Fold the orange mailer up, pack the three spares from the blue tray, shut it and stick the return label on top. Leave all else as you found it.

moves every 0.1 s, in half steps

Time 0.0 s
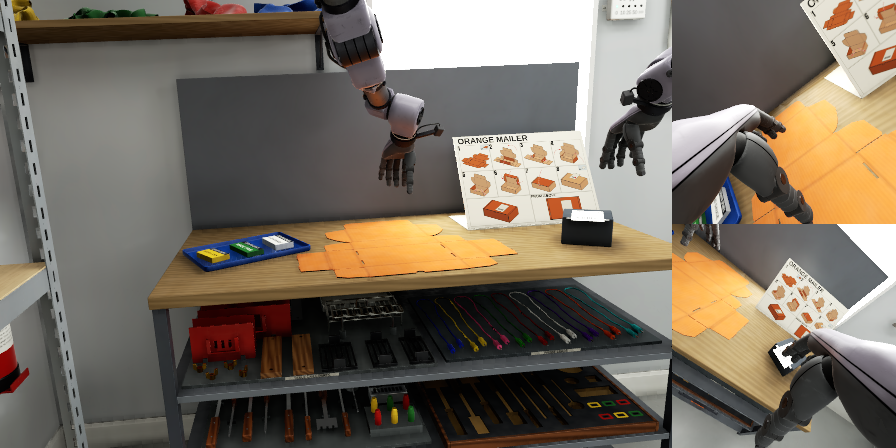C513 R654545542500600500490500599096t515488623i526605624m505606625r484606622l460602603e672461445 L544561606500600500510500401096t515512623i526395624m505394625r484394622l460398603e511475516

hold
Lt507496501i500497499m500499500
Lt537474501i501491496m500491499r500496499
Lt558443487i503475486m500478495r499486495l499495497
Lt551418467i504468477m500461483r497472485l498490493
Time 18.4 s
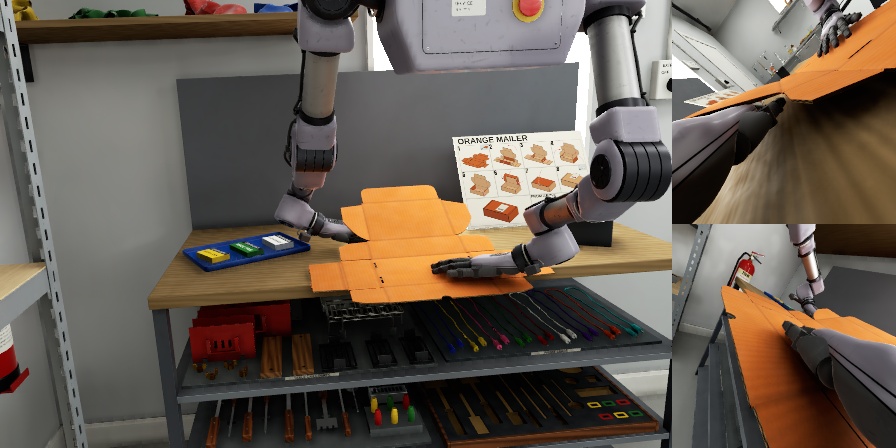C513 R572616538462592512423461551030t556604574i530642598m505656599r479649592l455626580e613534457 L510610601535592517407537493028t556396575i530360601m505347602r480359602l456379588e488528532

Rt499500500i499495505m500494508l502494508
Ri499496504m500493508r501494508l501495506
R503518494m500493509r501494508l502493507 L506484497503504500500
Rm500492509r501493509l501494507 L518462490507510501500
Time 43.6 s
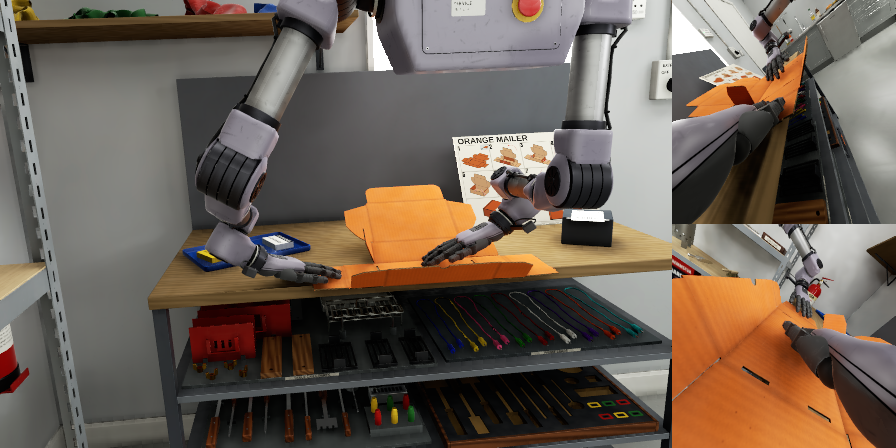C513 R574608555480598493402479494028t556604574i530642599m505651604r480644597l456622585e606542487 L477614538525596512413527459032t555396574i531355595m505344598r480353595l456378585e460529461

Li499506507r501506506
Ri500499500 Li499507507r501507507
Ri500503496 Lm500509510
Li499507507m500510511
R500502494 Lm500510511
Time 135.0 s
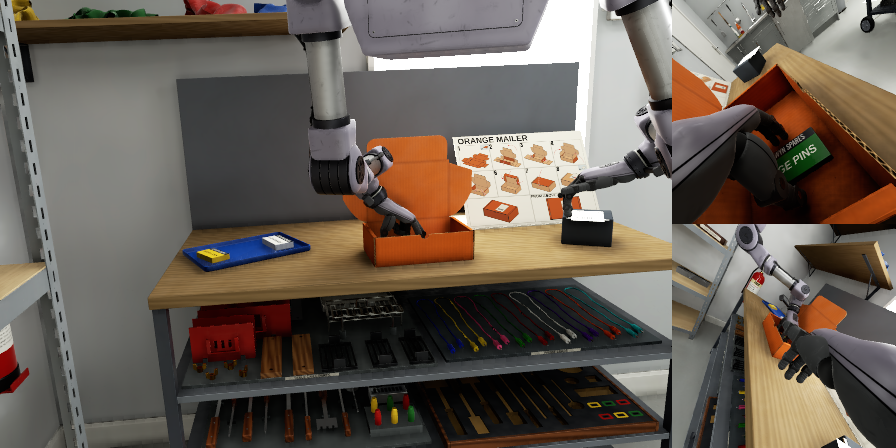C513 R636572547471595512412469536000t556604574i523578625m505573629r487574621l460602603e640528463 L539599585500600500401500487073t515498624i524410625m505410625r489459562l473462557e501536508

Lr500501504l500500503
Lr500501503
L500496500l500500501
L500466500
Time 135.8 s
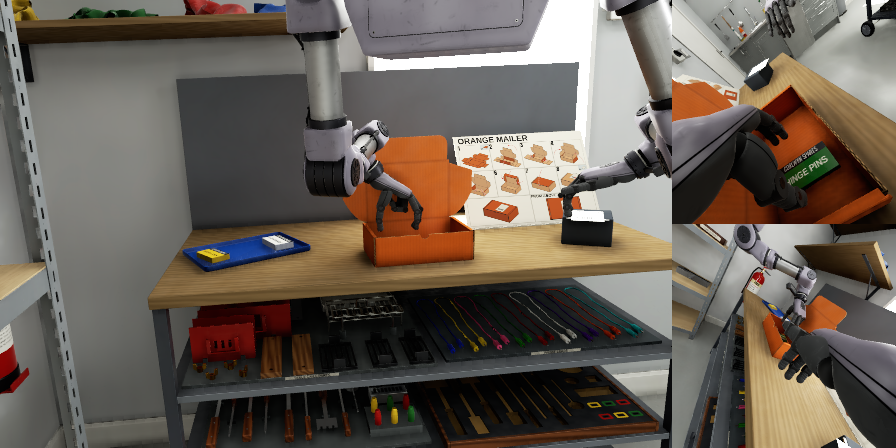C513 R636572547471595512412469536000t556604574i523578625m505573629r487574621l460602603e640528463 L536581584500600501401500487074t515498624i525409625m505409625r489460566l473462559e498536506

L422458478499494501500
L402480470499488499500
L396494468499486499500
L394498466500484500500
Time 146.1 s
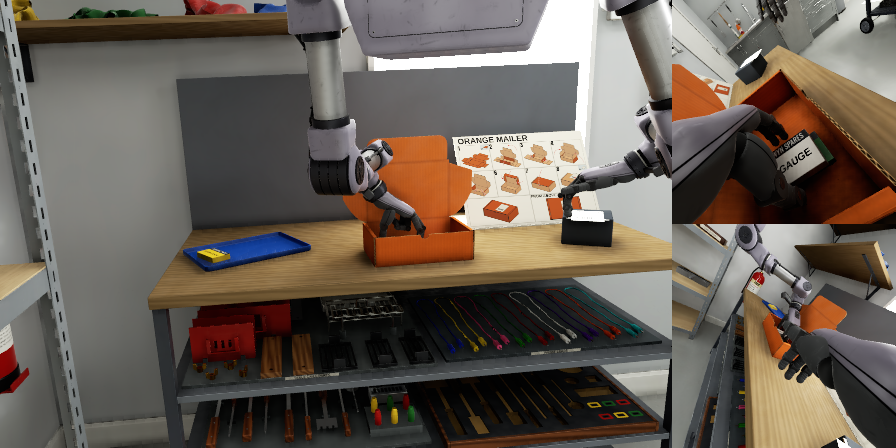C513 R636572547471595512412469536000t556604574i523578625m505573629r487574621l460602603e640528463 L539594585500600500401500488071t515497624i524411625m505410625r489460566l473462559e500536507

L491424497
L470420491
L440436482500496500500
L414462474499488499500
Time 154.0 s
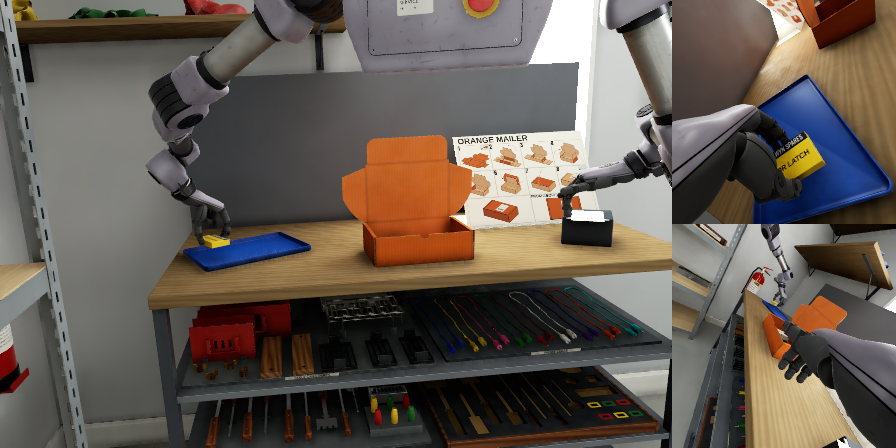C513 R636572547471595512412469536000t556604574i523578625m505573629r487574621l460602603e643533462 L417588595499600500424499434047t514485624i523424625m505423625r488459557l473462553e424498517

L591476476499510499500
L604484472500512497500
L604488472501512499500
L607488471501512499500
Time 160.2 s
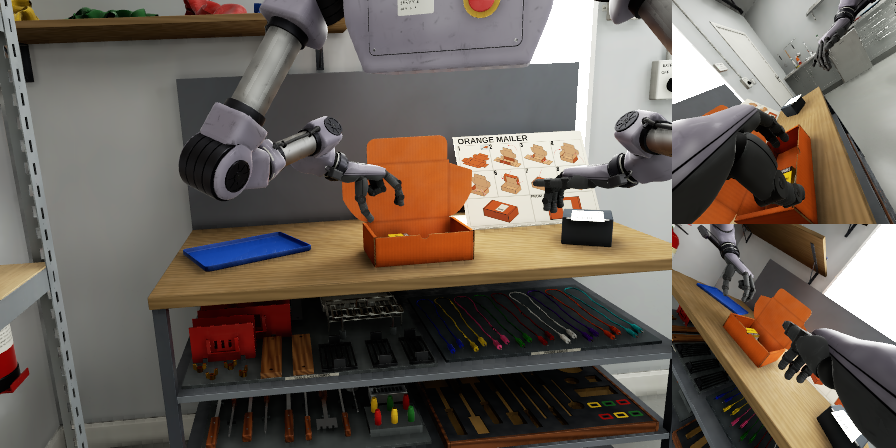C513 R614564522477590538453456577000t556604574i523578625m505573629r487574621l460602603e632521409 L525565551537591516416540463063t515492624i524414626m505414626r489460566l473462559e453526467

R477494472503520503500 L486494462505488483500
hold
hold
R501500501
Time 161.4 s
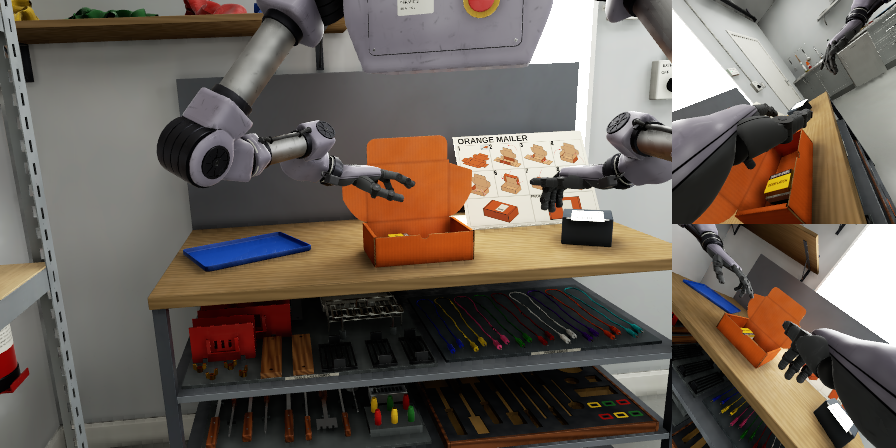C513 R612564520479589540458455579000t556604574i523578625m505573629r487574621l460602603e623519403 L524564549541589519420545461048t576428595i529367606m505364617r485411621l469439601e447520462

Lt480468479i501491491r495449481
Lt488489494i500497496m500495494r498485489
Ri500504500m500505501r500505501l500502499 Lt495497498r499493493l499494494
Ri505548487m500558491r494561486l495521480 Lr499495495
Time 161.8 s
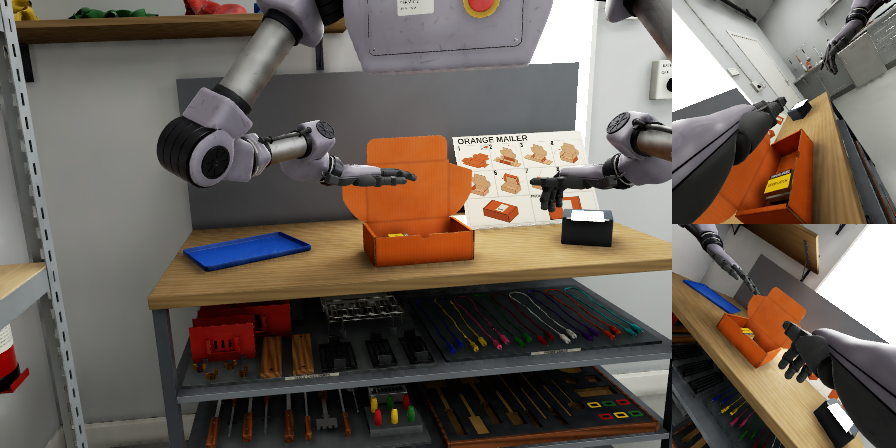C513 R612564520479589540458455579000t556604574i524581625m505576630r486578622l460604602e623519403 L524564549541589519420545461029t556396574i530357597m505347602r480358600l456378585e447520462

Ri506559477m500575477r493569477l496519483 Lt499499500
Ri505548478l496516484
Rm500527482l499505494
Ri501509491m500510491r499505495 Lt501500500
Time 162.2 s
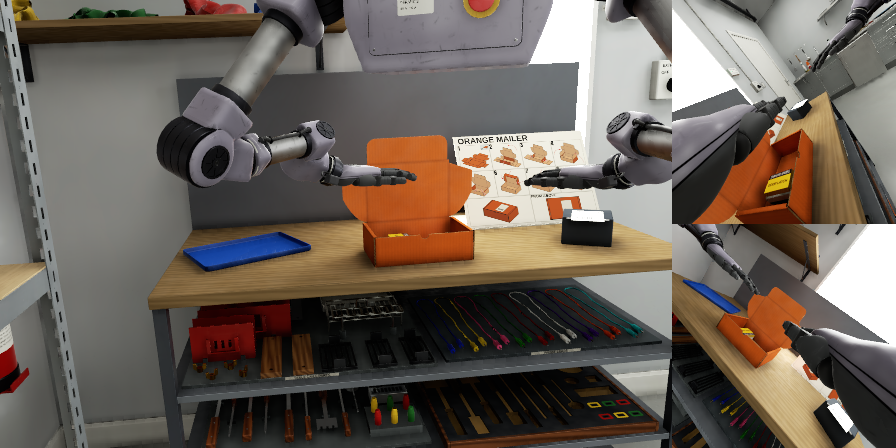C513 R612564520479589540458455579024t556604574i530637603m505648607r480643599l456620588e623519403 L524564549541589519420545461029t557397574i530357597m505347602r480355598l456378585e447520462

Ri501506493m500506494l500499500 Lt499500500
Rr500501499
Rl499503496 Lt499500500
Rl499504495
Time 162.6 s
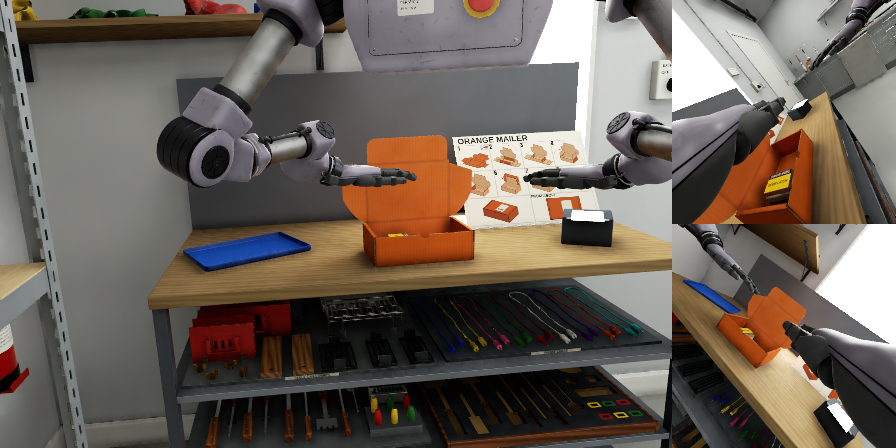C513 R612564520479589540458455579029t556604574i530643597m505653602r480644597l456619589e623519403 L524564549541589519420545461029t555396574i530357597m505347602r480355598l456378585e447520462

R500496500 L500496500
R500484500e500484500 L500484500e499484499
R500468500e499468501 L500468500e500466497
R500454500e500456500 L500454500e499454499
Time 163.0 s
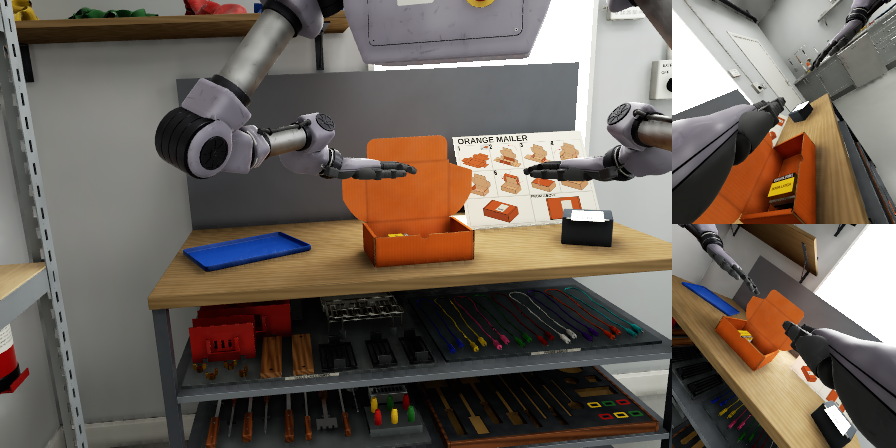C513 R612559520479589540458455579029t556604574i530643597m505653602r480645597l456620588e624516403 L524559549541589519420545461029t555396574i530357597m505347602r480355598l456378585e446516462

R500446500e504454498 L500446500e494452500
R500448500e504454498 L500448500e494454500
R500458500e500458500 L500458500e499456499
R500462500e499458501 L500460500e501458499
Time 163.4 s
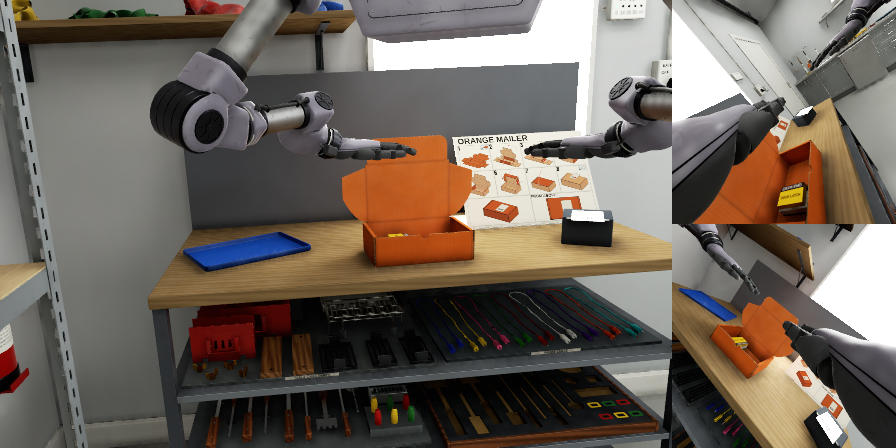C513 R612548520479589540458455579029t556604574i530643597m505653602r480645597l456620588e624506403 L524549549541589519420545461029t555396574i530357597m505347602r480355598l456378585e446506462

R500458500e500458500 L500458500e501456499
R500456500e500458500 L500456500e500458500
R500458500e500458500 L500460500e501458499
R500472500e493462502 L500472500e507462498
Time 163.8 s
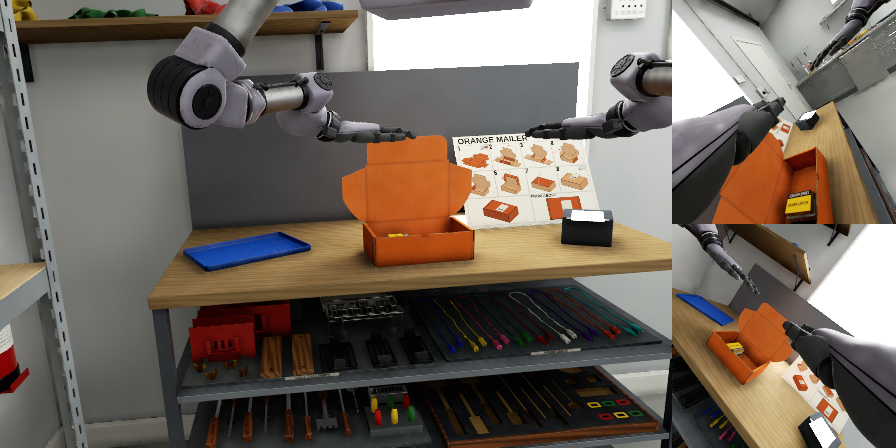C513 R612540520479589540458455579029t556604574i530643597m505653602r480645597l456620588e624497403 L524540549541589519420545461029t555396574i530357597m505347602r480355598l456378585e446497462

R500486500 L500486500
hold
hold
hold
hold
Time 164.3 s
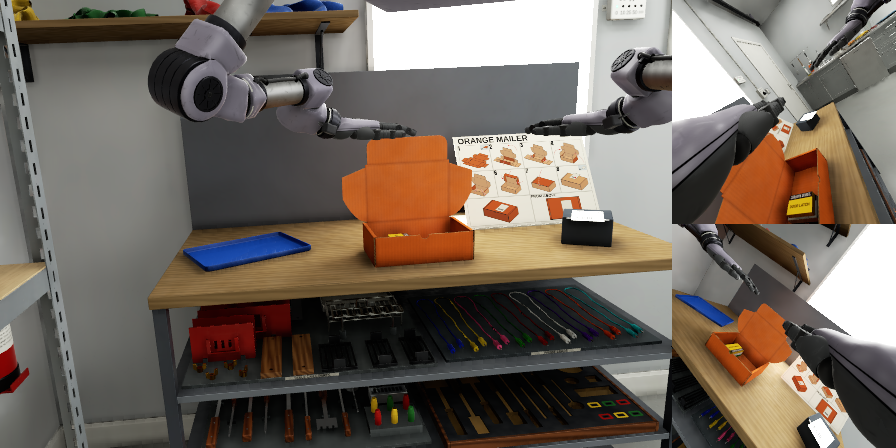C513 R612539520479589540458455579029t556604574i530643597m505653602r480645597l456620588e623494403 L524539549541589519420545461029t555396574i530357597m505347602r480355598l456378585e446495462

B500500501
B504499507
B513497520
B523495536
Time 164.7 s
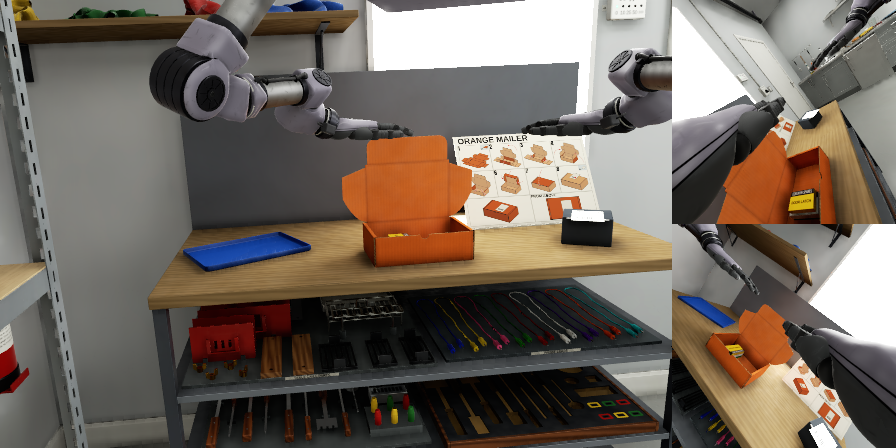C513 R612539525478589539455455577029t556604574i530643597m505653602r480645597l456620588e626494407 L523539550540589521421545458029t555396574i530357597m505347602r480355598l456378585e448494461

B532493550
B539492561
B543492568
B545492571
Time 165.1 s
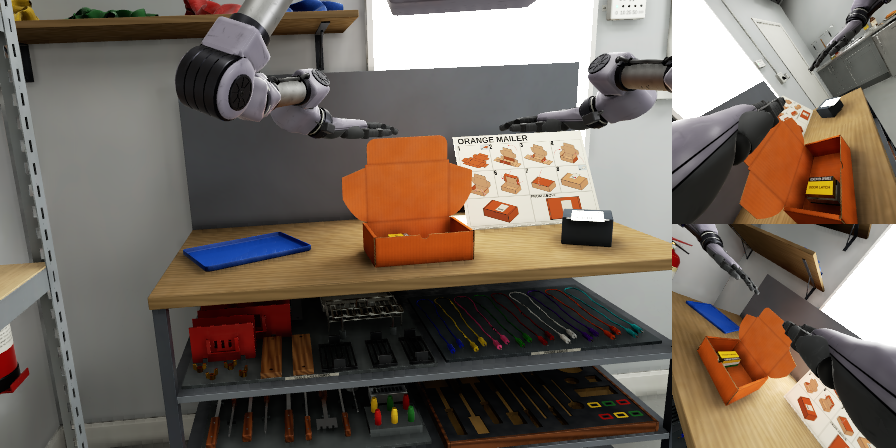C513 R608539552471589534442455568029t556604574i530643597m505653602r480645597l456620588e642494436 L516539560536589528430545444029t555396574i530357597m505347602r480355598l456378585e457494458

B545492572
B542492567
B536493557
B530494547
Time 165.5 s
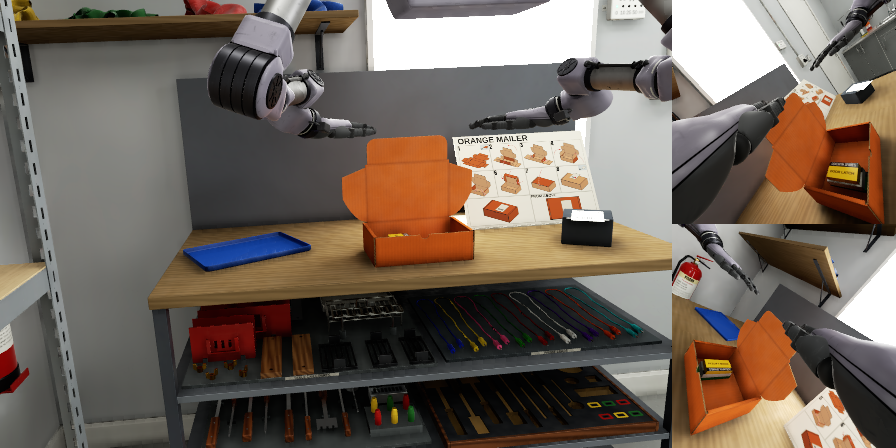C513 R599539578465589528430455555029t556604574i530643597m505653602r480645597l456620588e655494472 L507539569530589534442545432029t555396574i530357597m505347602r480355598l456378585e469494457

B520496533
B510498517
hold
hold
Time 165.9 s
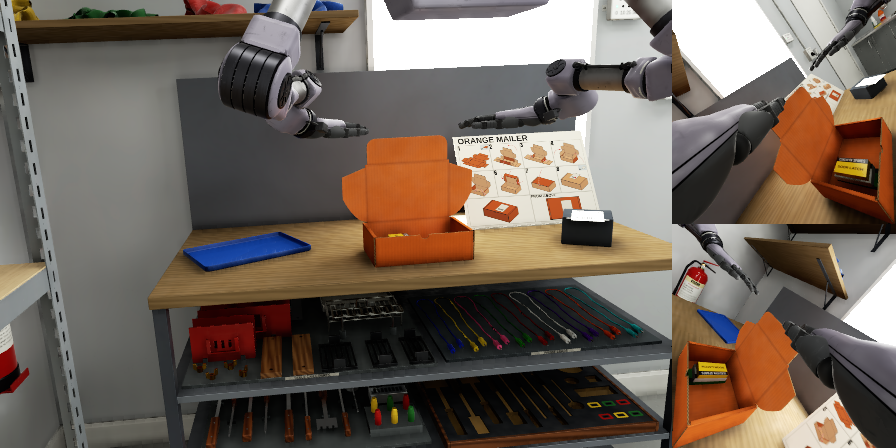C513 R595539583463589527428455552029t556604574i530643597m505653602r480645597l456620588e657494484 L504539570528589535445545430029t555396574i530357597m505347602r480355598l456378585e472494458

hold
hold
hold
R469500521486502509500 L528500532490498488500
R438502543474506516500 L556500563480498478500
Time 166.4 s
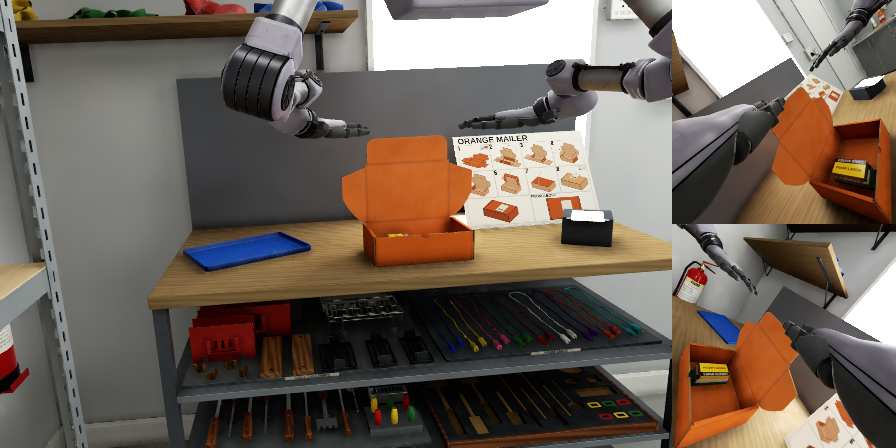C513 R593539584462589523429455554029t556604574i530643597m505653602r480645597l456620588e653498484 L506539572531589533447545428029t555396574i530357597m505347602r480355598l456378585e477498460

R424500560472506518500 L565500586478498477500
R427504557476504516500 L559504580481498479500
R432516557485502510500 L552516574488498486500
R441526554 L543526562
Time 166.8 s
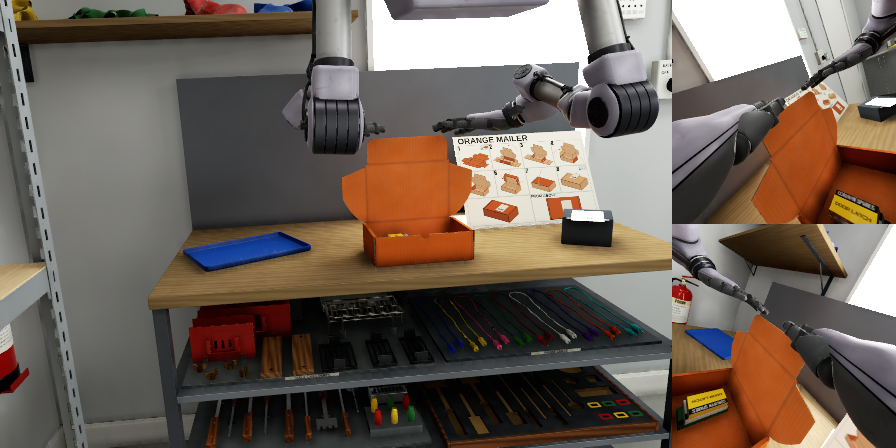C513 R577541596452587510436458564029t556604574i530643597m505653602r480645597l456620588e624513497 L520541589543587522454542422029t555396574i530357597m505347602r480355598l456378585e503514482

R468526514501500501500 L527526518503500500500
R493524469507500501500 L515522473507500501500
R506524450517500502500 L507524452517500502500
R505526463527500503500i500499501 L502528463530500503500i500501501
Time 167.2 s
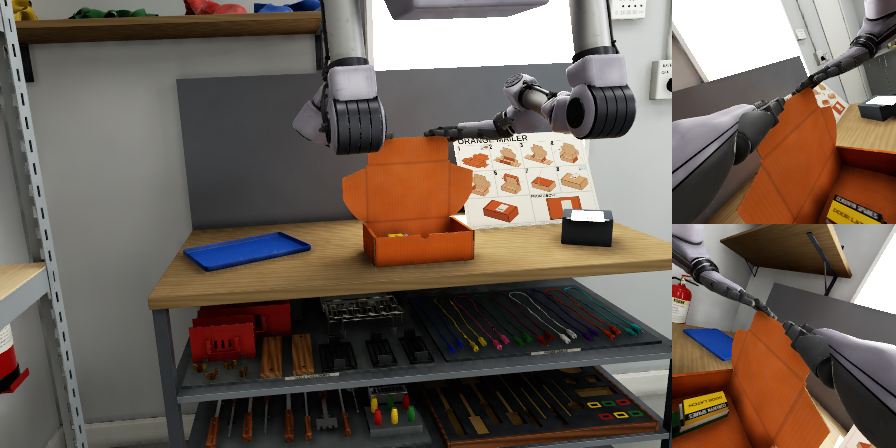C513 R573546594451586515436453561030t556604574i530644595m505653602r480645597l456620588e618512494 L524546587543586527454547424030t555396574i530356595m505347602r480355598l456378585e509513479

R504530487534500505500i500499502 L500530489534500505500i500501502
R502534507538500503500i500499502 L497532509537500505500i500501502m500500501
R498538523538500503500 L496538524538500506500
R497546530535500503500i499496505 L494546530536500506500i499504505m500502503
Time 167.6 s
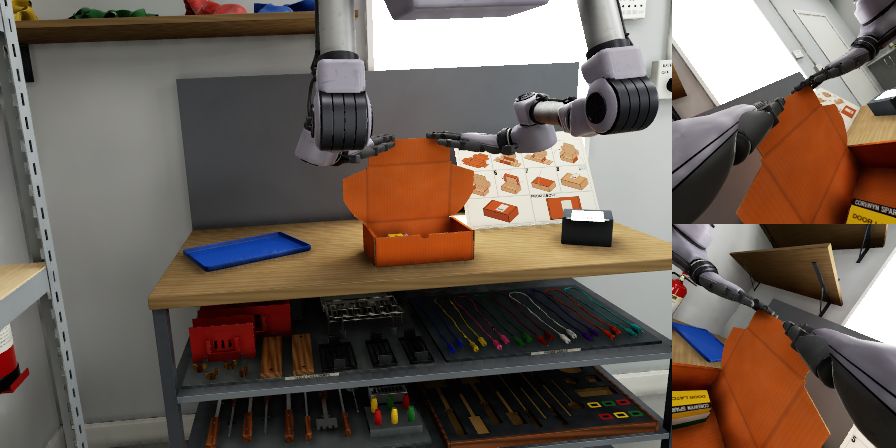C513 R573550596447576537439436546033t556604574i531648591m505657597r480645597l456620588e625510491 L524551589541576550453565440034t555396574i531352591m505342596r480355598l456378585e503511475

R501558523524500501500m500498503 L494558524523500505500i499506507m500506507
R503566514511502497500 L495568514507498507500i499507508
R507558504504502490500i499494507m500496505 L493560504500498511500i499506507m500506507
R513550498501500482500i499494507m500495506 L490552493495498517500
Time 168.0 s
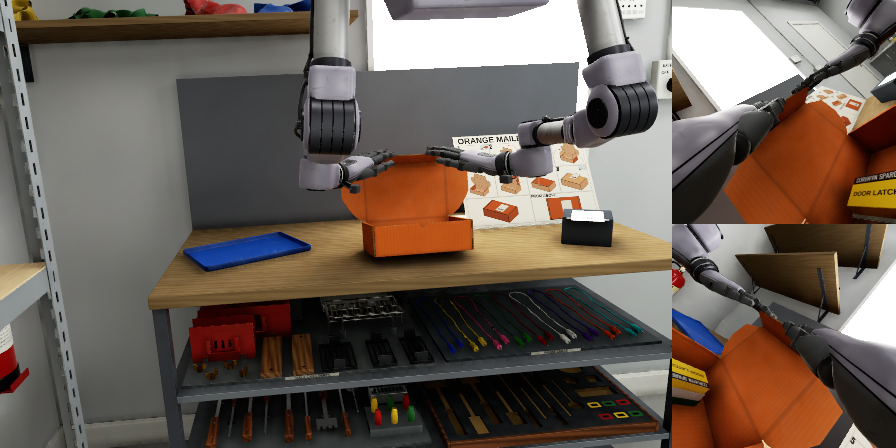C513 R573562600449572547438431538030t556604574i530644596m505655600r480645597l456620588e627512496 L523562593537571559450569448029t555396574i530357596m505347602r480355598l456378585e499513480

R513548493498500479500 L488550489491500519500i499504505
R511540491497500483500 L491542489491500516500
R508508480493502490500i500500501 L495508479490498510500i500501501r500499499
R509472464489502495500i500503497 L500470462489498503500i500499498r500499499
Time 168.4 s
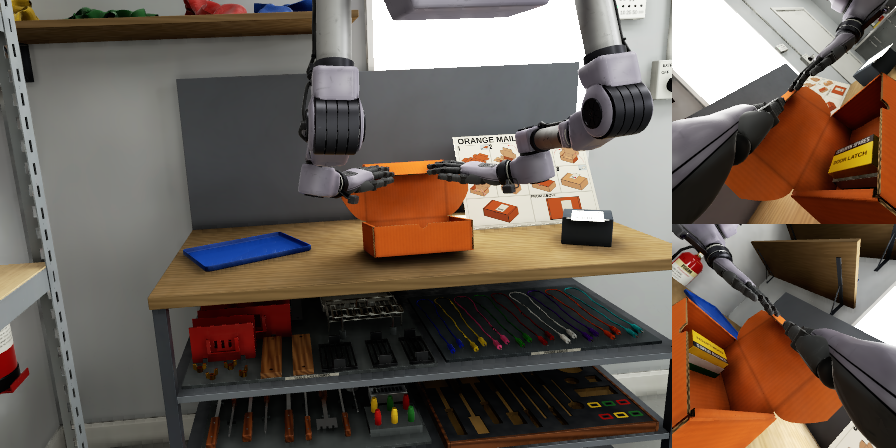C513 R576569598457578546431439539027t556604574i530640601m505653603r480645596l456620588e625512495 L520569590529578555443561444027t555396574i530360601m505347603r480354596l456378585e501513479

R517444456490500496500i500503496 L496442452489500500500i500497496m500502502r500501501
R529432464491500497500i500503497 L482430458489500500500r500500499
R553428476487502496500i500502497 L456428462487498499500i500497498m500500499
R576436481486502495500m500501499 L434438462486498500500m500498498r500501500
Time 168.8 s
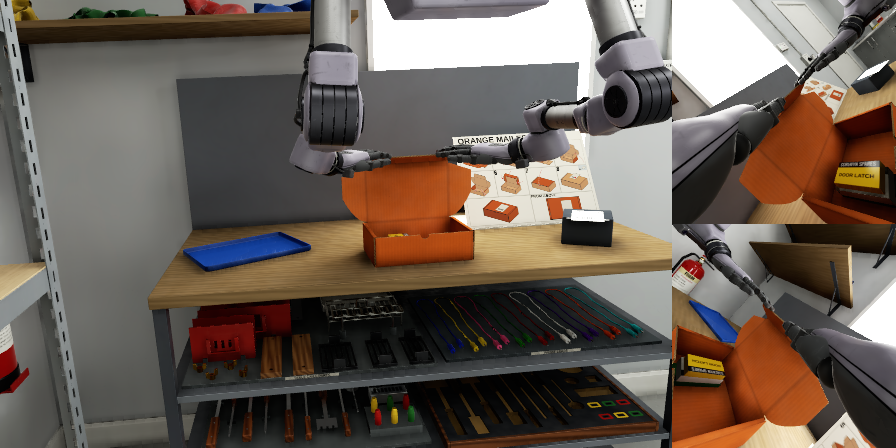C513 R583556589460583539430444545028t556604574i530643598m505651605r480645597l456620588e632506485 L516556580529583548444555439028t555396574i530357597m505349604r480354596l456378585e497507467

R591460479490500496500i500501498m500502498 L417460457490500502500r500501501
R600486476494500497500i500501499 L411486452494500503500i500500499
R591500476497500497500m500501498 L417500454i500499498
R580502479498500496500 L427504461497500503500
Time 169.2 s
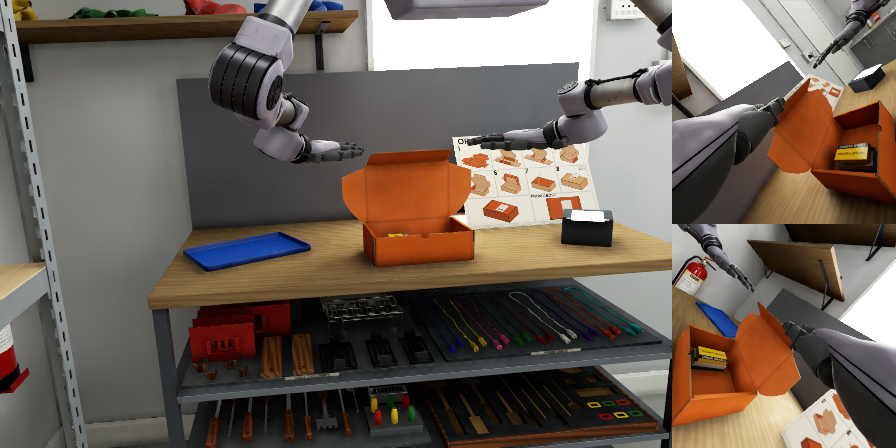C513 R602551584462586534428449548029t556604574i530644596m505653603r480645597l456620588e666490488 L498551570528586543443551436029t555396574i530358598m505347602r480355597l456378585e465492460

R569502485 L438504466i500499498
R544502492 L461502480499500501500
R516500498 L486500495
Lm500500499
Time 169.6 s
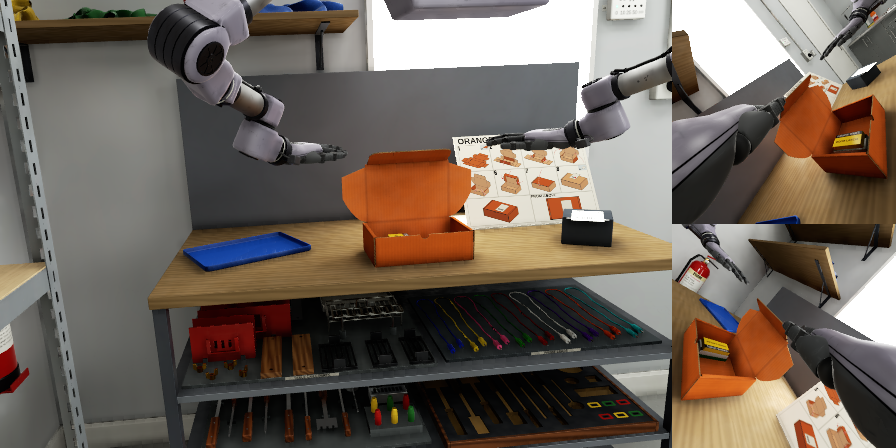C513 R612551582463586534428450548029t556604574i530644597m505653602r480645597l456620588e682476497 L490551566527586543443550435028t555396574i530359600m505347602r480355597l456378585e447480463

R501500499499500499500
hold
hold
R494522500492510509500 L504522501493490490500
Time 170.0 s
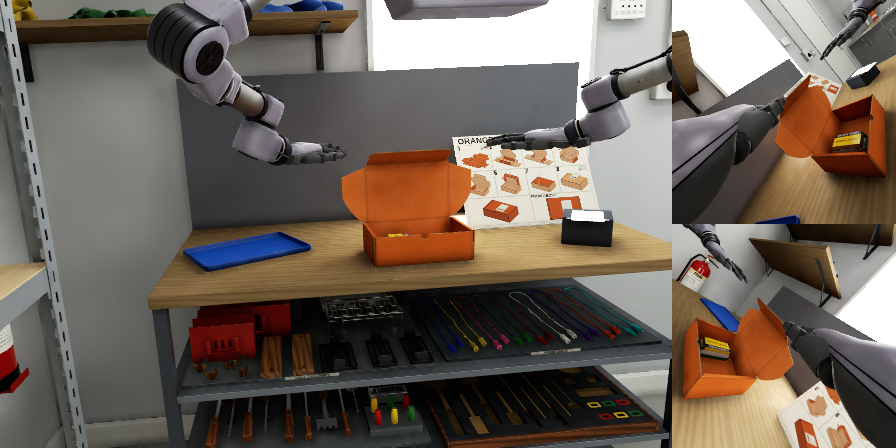C513 R612551582463587534428450548029t556604574i530644597m505653602r480645597l456620588e682476497 L490551566527586542442550435028t555396574i530359600m505347602r480355597l456378585e447480463

R490542502481520518500 L507542504487480479500
R489548500478524520500 L510548504484476474500
R489546503478524520500 L510546507484476474500
R486546503478524520500 L513546507484476474500
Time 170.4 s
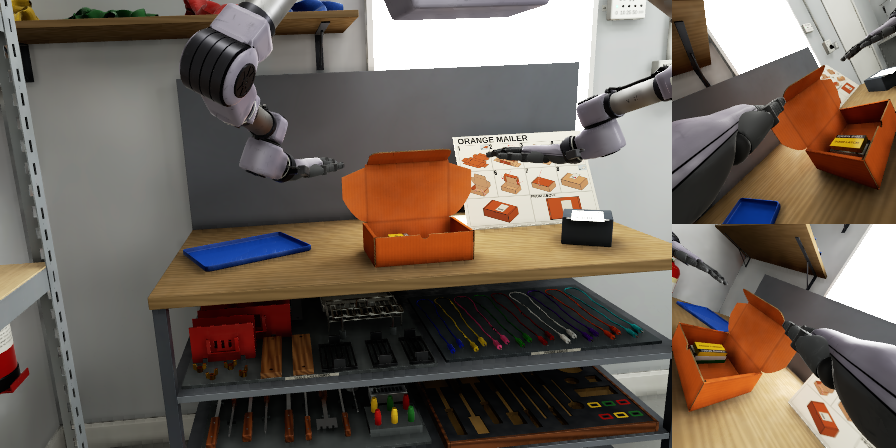C513 R609560582456585528444450566029t556604574i530644597m505653602r480645597l456620588e670488490 L492560567536585538463550422028t555396574i530359600m505347602r480355597l456378585e460490461

R486544503478524520500 L513544504484476476500
R484542502478524520500 L513542507484476476500
R483540503478526520500 L516542507484474474500
R482540505478526520500 L516540509485474475500
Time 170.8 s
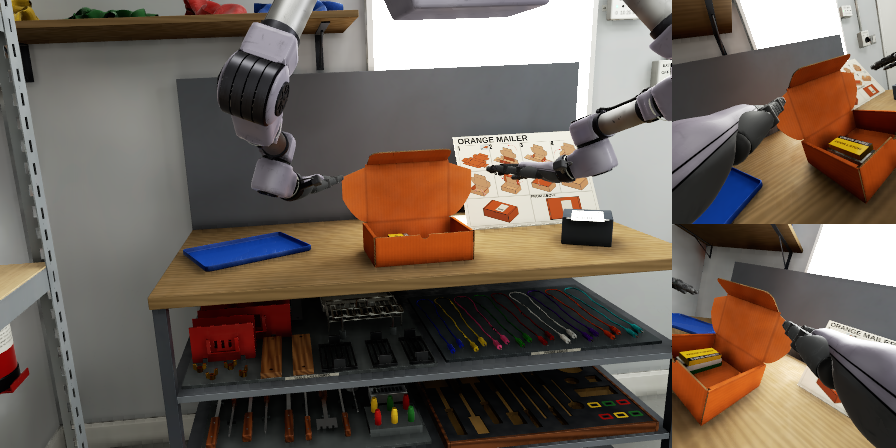C513 R606569583447582523465455582029t556604574i530644597m505653602r480645597l456620588e657496487 L496570568545582535488545411028t555396574i530359600m505347602r480355597l456378585e472498462

R482538505479524519500 L514538508484476476500
R482538505476524519500 L517536511482476475500
R479534511478524520500 L517532516484478474500
R474518539484518526500 L514518543492482471500
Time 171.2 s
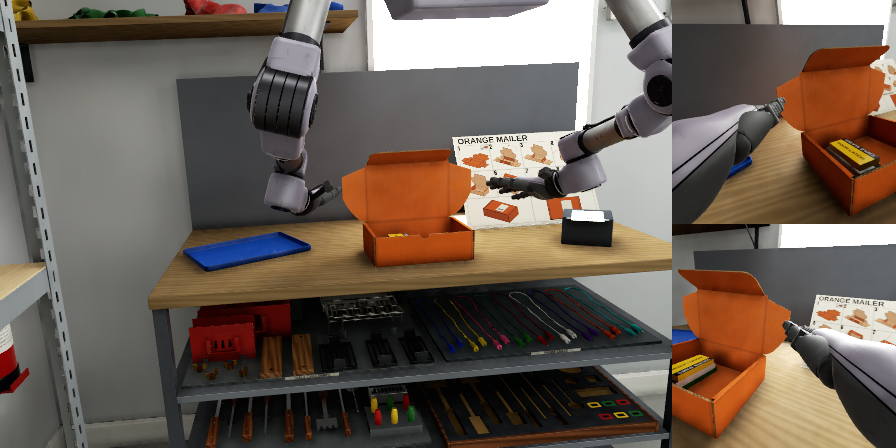C513 R601577584439577520487466593029t556604574i530644597m505653602r480645597l456620588e646503487 L499577570554577534511534407028t555396574i530359600m505347602r480355597l456378585e483504465

R469504570488512533500 L511504576496486466500
R467494590490510534500 L508494596500490465500
R469490591490510534500 L510492597502492463500
R466490589491510536500 L508490593499490463500
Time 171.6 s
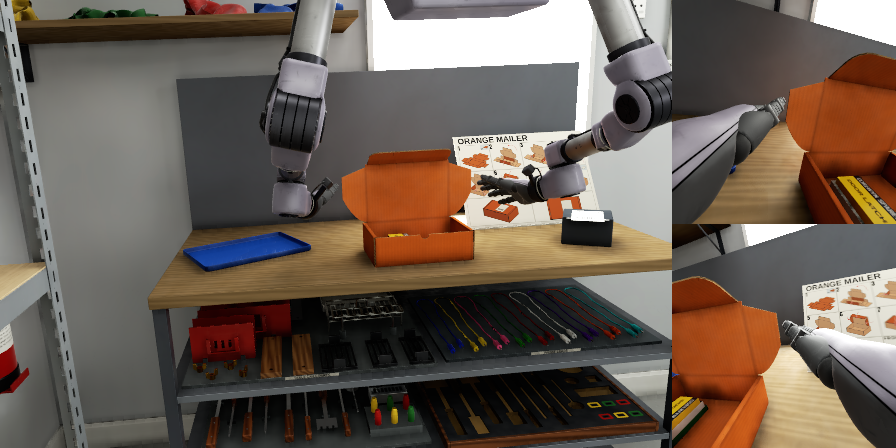C513 R594576601423561519503473596029t556604574i530644597m505653602r480645597l456620588e640511501 L502576589570560539528528408028t555396574i530359600m505347602r480355597l456378585e485511481

R466490583492510534500 L511488587499490466500
R461492559495506523500 L525492567501494476500
R455496527496502510500 L535496539500496489500
R467500488497502503500 L534500499
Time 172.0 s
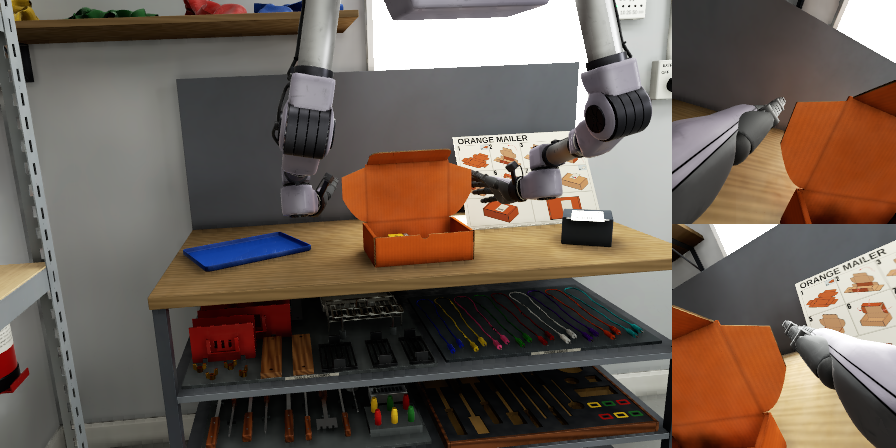C513 R584574614414547521512479597029t556604574i530644597m505653602r480645597l456620588e633515512 L508574604577547542537521409028t555396574i530359600m505347602r480355597l456378585e489515493

R486500462 L526502467
R493504446500504500500 L521504448500496500500
R493504444500508500500 L521504448500492500500t499499500
R481504444500510500500 L531504452500490500500t501500500
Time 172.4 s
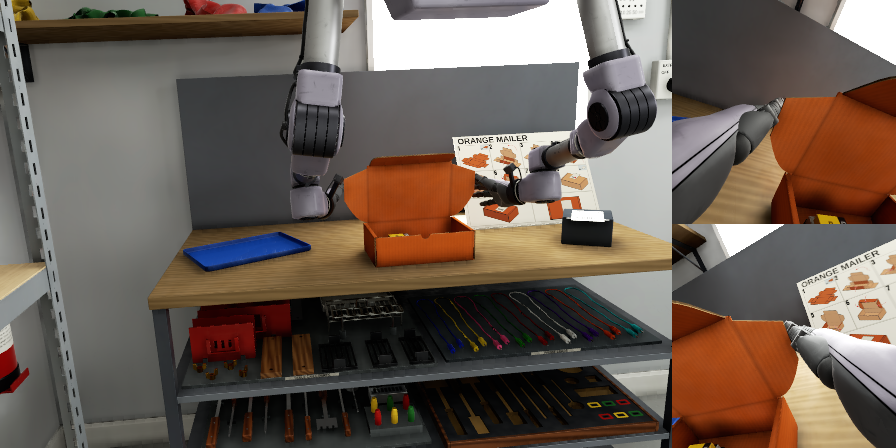C513 R583574605415547524516480597028t553605574i530644597m505653602r480645597l456620588e632513503 L512574596576547545540521411027t553395574i530359600m505347602r480355597l456378585e493514485

R467504447501512499500 L545504458501490501500
R454502459t504498501 L554502472500492503500t503501500
R448500468 L558500483t503502500
R454500479501498496500 L551500490500502503500t503501500
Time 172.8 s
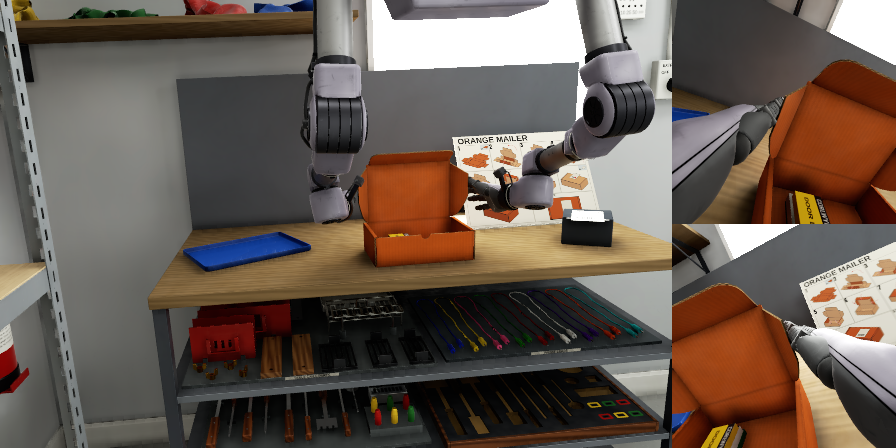C513 R575574595416546529521479596030t556604575i530644597m505653602r480645597l456620588e624512494 L522575589573547549545521413027t555395574i530359600m505347602r480355597l456378585e503512478

R464502483503496494500 L538502492503506506500t503501501
R487506488507486487500t502499500 L513506493503514514500
R511512491511476480500 L493510490505522524500
R523514497513472474500 L481512493506528528500t504502500
